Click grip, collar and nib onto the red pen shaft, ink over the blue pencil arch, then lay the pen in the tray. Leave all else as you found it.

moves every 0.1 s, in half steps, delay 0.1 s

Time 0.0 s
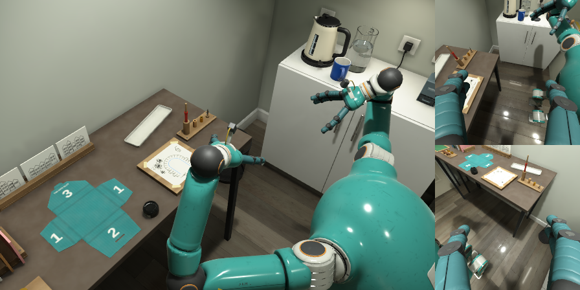C544 R594688488424565502497494600126t500425646i512574647m488574647e665702532 L519673426535558573589503455126t500575645i512426647m488426647e488703346

hold
R500496500 L500496500
R502488499e498490501 L502488499e501490502
R502478499e497480499 L502478499e504480503
R502468499e499470498 L502468499e504472505
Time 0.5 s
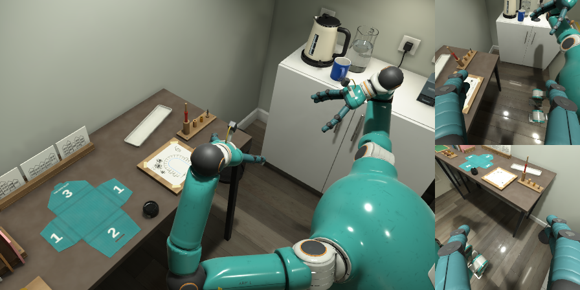C544 R595685487424565502496493600126t500425646i512574647m488574647e665700532 L519670426535558573589503455126t500575645i512426647m488426647e489700346

R500460500e501462497 L502460499e505464502
R500452500501500502500e505454496 L500450500501500502500e504454505
R500446500e506450495 L500446500e505450506
R500452500e505454496 L500452500e505454502
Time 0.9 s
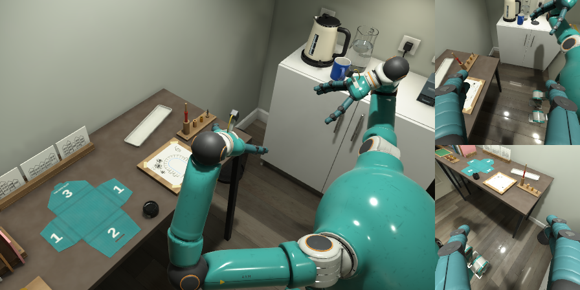C544 R595674487423564502496493600126t500425646i512574647m488574647e666690531 L520659426535558574589504455126t500575645i512426647m488426647e490691348

R500460500e503460496 L500460500e504460500
R500460500e503462496 L500460500e505462502
R502464499e504466498 L500464500e504466500
R502462499e504464498 L502462499e505462497
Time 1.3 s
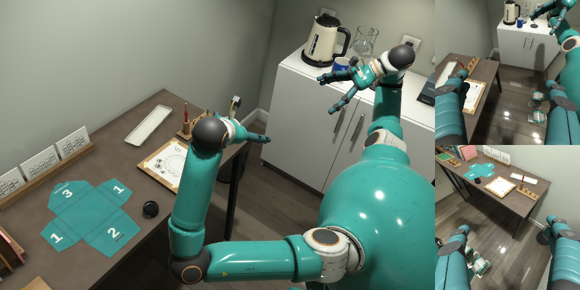C544 R595665487423564502496493600126t500425646i512574647m488574647e667681530 L520650426535558574589504455126t500575645i512426647m488426647e491682348

R500456500e505456496 L502454499e505454497
R500460500e505462496 L500458500e506462499
R502470499e502472499 L500470500e505470497
R502464499501500502500e504466498 L502466499e507464496
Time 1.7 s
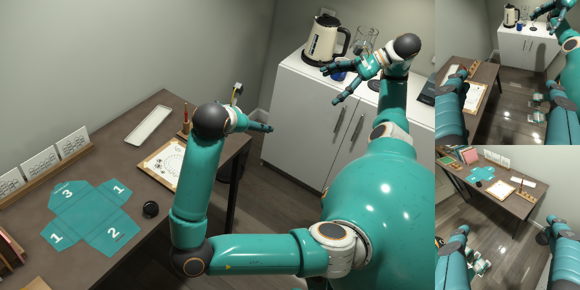C544 R595658487423564502496493600126t500425646i512574647m488574647e668674529 L520642426535558574589504455126t500575645i512426647m488426647e492675348

R500456500e505458496 L502456499501500502500e508456494
R500460500e505460496 L501458497e508458494
R502464499e506464495 L499464498e509462496
R502460499e506460495 L500460500e511458495
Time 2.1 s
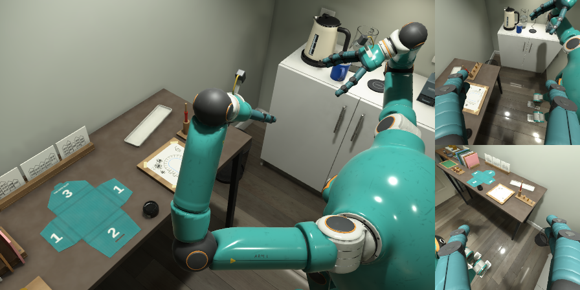C544 R595649487423564502496493600126t500425646i512574647m488574647e668666529 L520634425534558574589505455126t500575645i512426647m488426647e493666347

R501460502e506460495 L500458500e512456492
R501464502e508466494 L500464500e513462491
R500466500e508466494 L500466500e515462490
R498464501e509464491 L500464500e519460489
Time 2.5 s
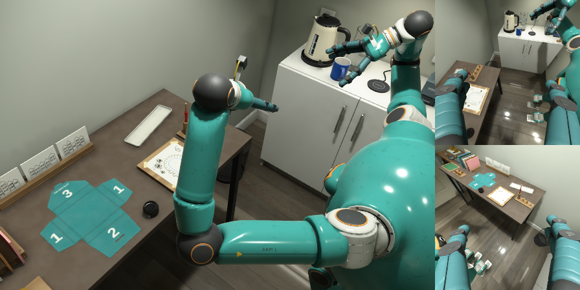C544 R595639487423564502496493600126t500425646i512574647m488574647e671656527 L520624425534558574589505455126t500575645i512426647m488426647e497655345

R497474504e511474490 L496478502499500498500e520468486
R497486504499502498500e507484492 L494490505e517480489
R495500503e503494496 L494502505499500498500
R495504503499500498500 L495506503
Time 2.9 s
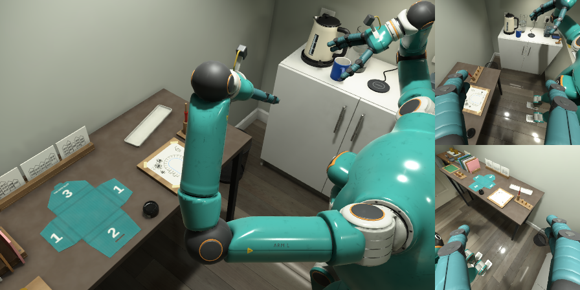C544 R595636487424565502497493600126t500425646i512574647m488574647e672652526 L520621426535558574589504455126t500575645i512426647m488426647e500650343

L498502501
hold
hold
hold
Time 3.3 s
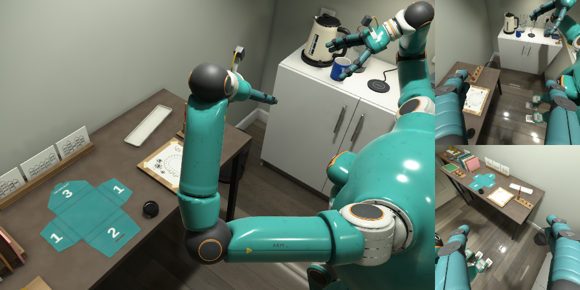C544 R594636488424565502496493600126t500425646i512574647m488574647e672652526 L519622426535558573589503455126t500575645i512426647m488426647e500651343

B503502501
B508506504
B515512508
L495500498499500498500 B521518511
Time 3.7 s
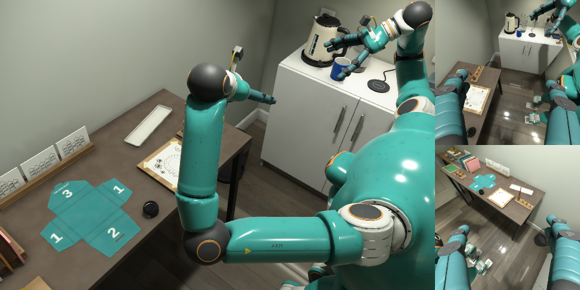C544 R590636487424565501495493600126t500425646i512574647m488574647e666652526 L515621425534558574590504456126t500575645i512426647m488426647e496651341

B527522514
B532526517
B537530519
B540533520
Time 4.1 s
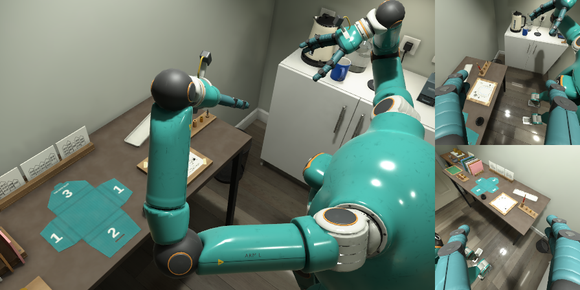C544 R570636484424565497491493599126t500425646i512574647m488574647e649652526 L499621419531558575591503460126t500575645i512426647m488426647e486651336

B542535522
B544537523
B544537523
B543536523
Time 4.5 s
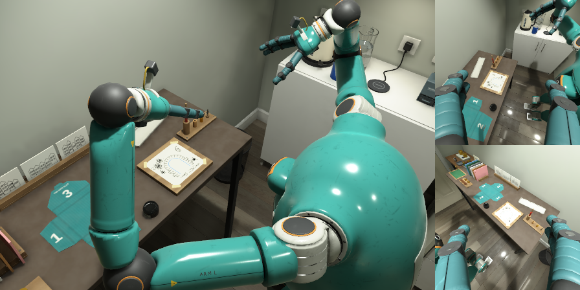C544 R535636477424565492483493598126t500425646i512574647m488574647e607652525 L469621406526558577594503467126t500575645i512426647m488426647e461651321

B542534522
B539532520
B536530519
B531526516
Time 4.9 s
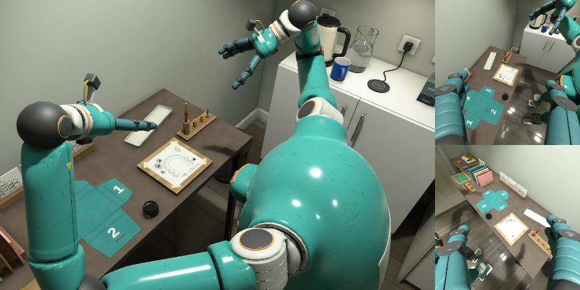C544 R510636470425565487478493597126t500425646i512574647m488574647e583652522 L448621396521558579596502472126t500575645i512426647m488426647e447650312

B526521514
B521517511
L504498503 B515512507
B508506504
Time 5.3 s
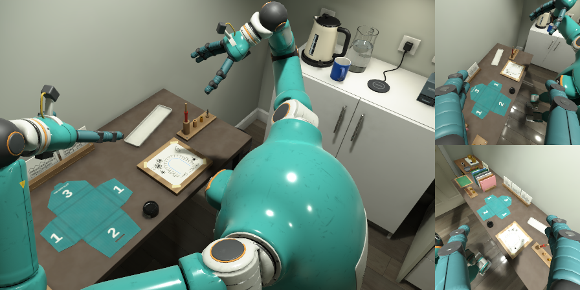C544 R492636464426565484474493596126t500425646i512574647m488574647e559652519 L432621387518558579597502476126t500575645i512426647m488426647e433651302

hold
hold
hold
hold
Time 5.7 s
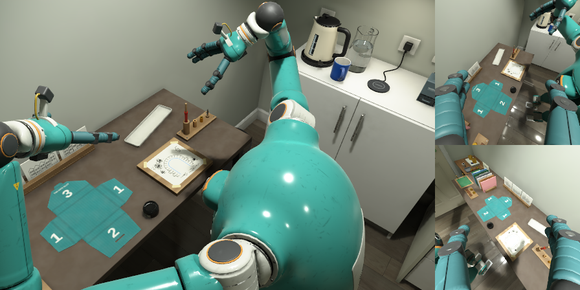C544 R492636464426565484474493596126t500425646i512574647m488574647e558652519 L433621387518558579597503476126t500575645i512426647m488426647e433650301

R497500499
hold
hold
R490484512492506497500t500503500i500497500m500497500
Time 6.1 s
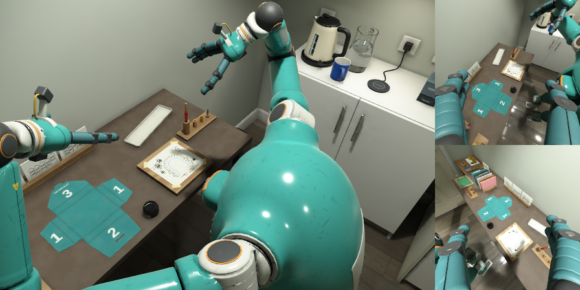C544 R492636464426565484474493596126t500425646i512574647m488574647e558652519 L432621387518558579597503476126t500575645i512426647m488426647e433650301

R477470522482512495500t500512500i500489500m500489500
R463474534471518487500i500489500m500488500
R452488543463526478500t500510499i500489499m500489499
R449508550459532471500t500507499i500490499m500490499
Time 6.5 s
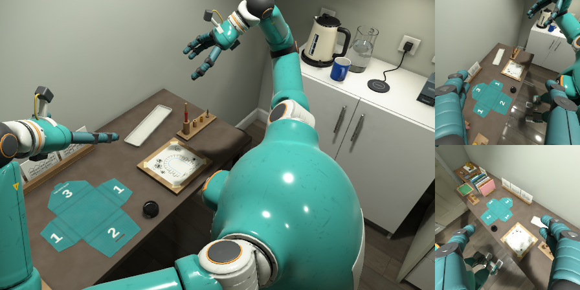C544 R484632471430569480488516598107t500437646i512561647m488561647e561646518 L432621386518558579597503477126t500575645i512426647m488426647e433650301

R448524552458538469500t500506500i500489500m500489500 L500500500
R449536556457542467500t500506500i500488500m500488500e499482498
R457544557459542467500t500506500i500487500m500487500
R460552560462544467500t500507500i500488500m500488500
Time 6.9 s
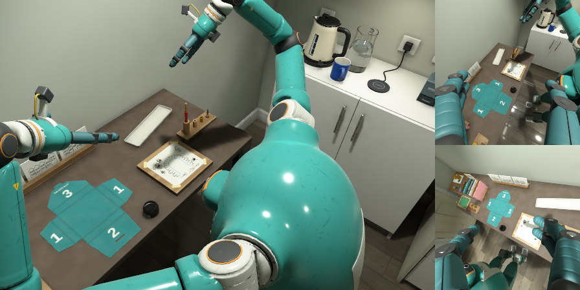C544 R474639483443579475524545586085t500445646i512547647m488547647e561641517 L432621386518558579597503477126t500575645i512426647m488426647e433650301

R467558561464546468500t500508500i500488500m500488500
R474562562466550468500t500509500i500488500m500488500
R481566565468550467500t500509500i500489500m500489500
R488566566471550468500t500509500i500495500m500495500
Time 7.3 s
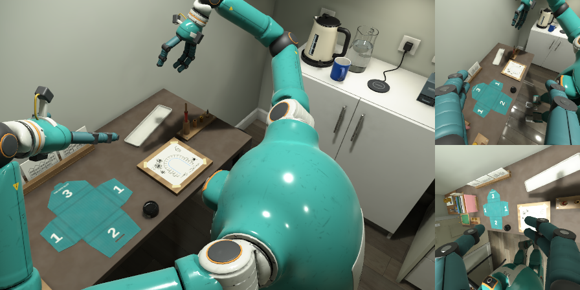C544 R468651494453584473559553561064t500453646i512535647m488535647e558643518 L432621386518558579597503477126t500575645i512426647m488426647e433650301

R494570565473552468500t500509500i500496500m500496500
R502574568475554468500t500512500
R511576568477556467500t500504499i500495499m500495499
R518576569480556468500t500519495i500483496m500484496
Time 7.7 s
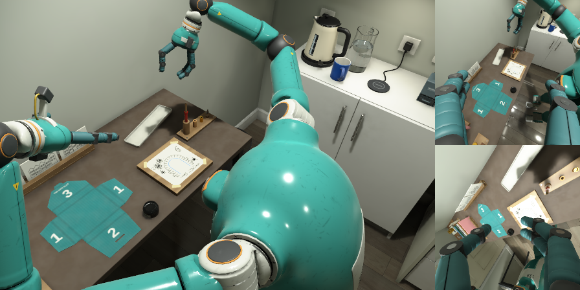C544 R468670511466589471591539514046t500466645i512529646m488529646e557647518 L432621387518558579597503477126t500575645i512426647m488426647e433650301

R526578567480556468500t500502500i500499500m500499500
R534580561481554467500t500518496i500490498m500490498
R541582556486554467500t500496502i500508502m500508502
R547582550485556465500
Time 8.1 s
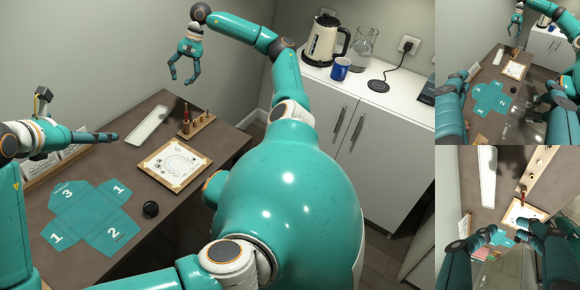C544 R475685523476592470595517475026t500478643i512521645m488521645e558649518 L432621387518558579597503477126t500575645i512426647m488426647e433650301

R552582542485556465500
R551592531487554464500t500496501
R541600520489548468500
R517602503492532479500
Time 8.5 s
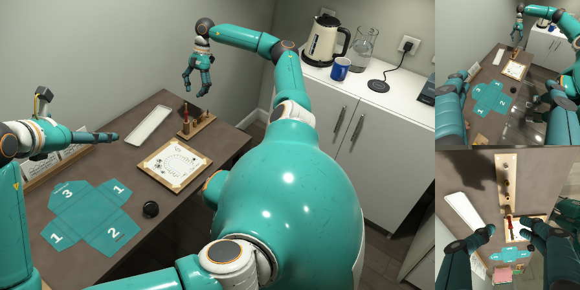C544 R487708531490594467574485435041t500470645i512528647m488529647e561653519 L432621386518558580597503477126t500575645i512426647m488426647e433650301

R495594485497514490500
R488572479
R488548484500500500500
R493522490
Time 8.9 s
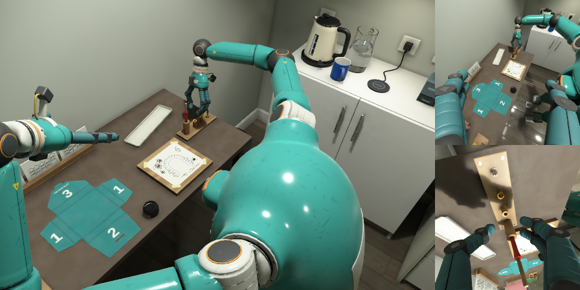C544 R485724528492594466569481431041t500470645i512529647m488529647e559661519 L432621386518558579597503477126t500575645i512426647m488426647e433650301

hold
R500500500
hold
R500502500t500504500i500496500m500496500
R500516496t500505500i500495500m500495500
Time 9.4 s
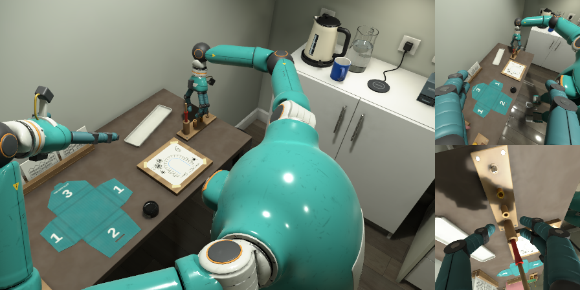C544 R485725528492594466570481431040t500471645i512528647m488528647e559661519 L432621386518558579597503477126t500575645i512426647m488426647e433650301

R500530491500498500500t500505500i500495500m500495500
R500540491t500505500i500495500m500495500
R499544494t500505500i500495500m500495500
R500538496t500505500i500495500m500495500
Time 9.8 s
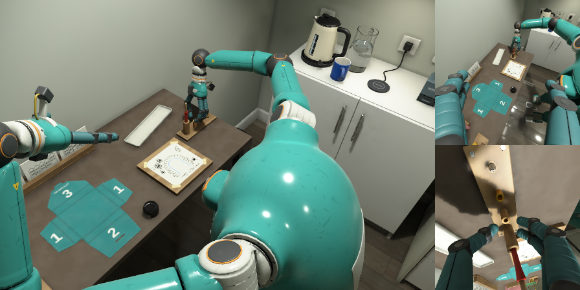C544 R485732526492594466570481431029t500477645i512522647m488523647e559664519 L432621386518558579597503477126t500575645i512426647m488426647e433650301

R500528500t500505500i500495500m500495500
R500514500t500505500i500495500m500495500
Rt500505500i500495500m500495500
Rt500505500i500495500m500495500
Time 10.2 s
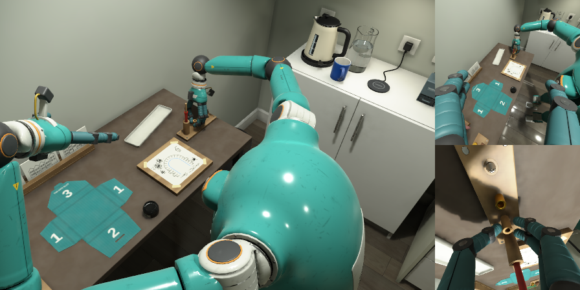C544 R485737526492594466570481431017t500483645i512517647m488517647e558667518 L432621387518558579597503477126t500575645i512426647m488426647e433650301

Rt500505500i500495500m500495500
Rt500505500i500495500m500495500
Rt500499500i500500499m500495500
Ri500500499m500495500
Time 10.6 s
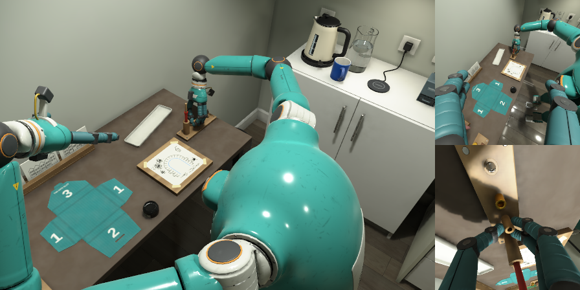C544 R485737526492594466570481431009t500486646i512514647m488510647e558667518 L432621386518558579597503477126t500575645i512426647m488426647e433650301

Rm500495500
Rt500502500i500499500m500499500
Rt500507497i500495498m500497498
Rt500512495i500492497m500494496
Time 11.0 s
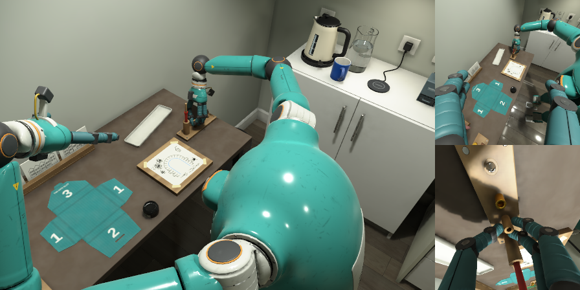C544 R485737526492594466570481431007t500486646i512514647m488507646e558667518 L432621387518558579597503477126t500575645i512426647m488426647e433650301

Rt500513494i500489496m500492496
R500498500t500515493i500486494m500491496
R500484500t500525486i500475488m500486492
R499466498t500533478i500468482m500480487
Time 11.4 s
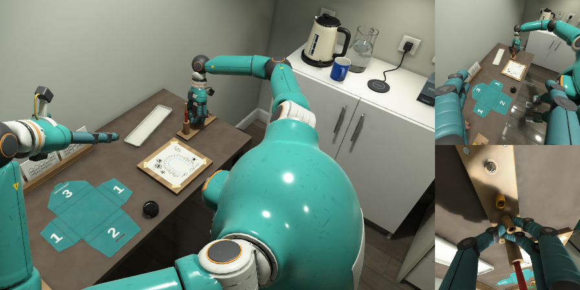C544 R485736526492594466570481431000t500491644i512514647m488498642e558666518 L432621387518558579597503477126t500575645i512426647m488426647e433651301

R499444498499504498500t500532478i500467481
R499428498498514496500i500465480
R496406495496532493500t500530479
R493390490492548488500
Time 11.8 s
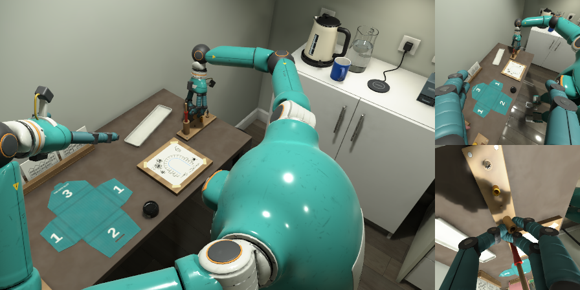C544 R484723525491594466564479426000t500493643i512515647m488495640e560661519 L432621387518558579597503476126t500575645i512426647m488426647e433650301

R492390488491554487500
R490400489491554487500
R482426482492548488500
R475460472494540492500
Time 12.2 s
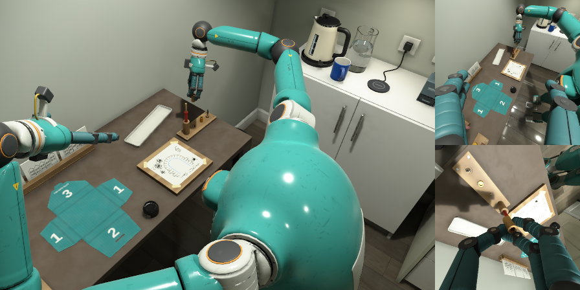C544 R481699522486593466524470408000t500492643i512515647m488495640e561649518 L432621386518558579597503476126t500575645i512426647m488426647e433650301

R473486471495530494500
R476498474497520495500
R486504485498510496500t500529480i500464479
R496502495
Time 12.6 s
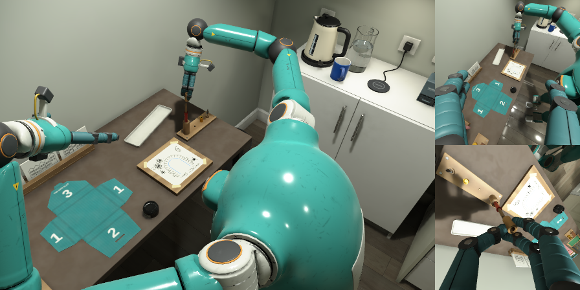C544 R477697517485593467507467406000t500492643i512515647m488495640e558650519 L432621386518558579597503476126t500575645i512426647m488426647e433650301

hold
R500500500
R498502501
R497504504
R497508504502500499500
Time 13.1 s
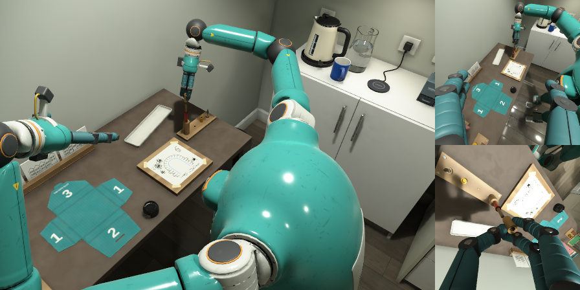C544 R476697517485593466507467406000t500492643i512515647m488495640e558650519 L432621386518558579597503476126t500575645i512426647m488426647e433650301

R497510504504500498500
R499508503
R501508502t500529481i500463478m500485490
R500508500
